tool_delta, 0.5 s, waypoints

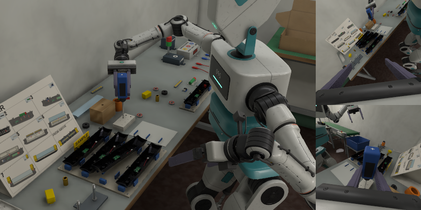R -133 850 1500, 8 44 -89, -100 0 -9, 42. L 117 722 879, -53 67 53, 84 34 41, 128. Base. Camera 1009, 1 52 86, 100 -3 0

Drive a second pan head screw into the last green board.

R495499501500500500490 L500500500 B500500500
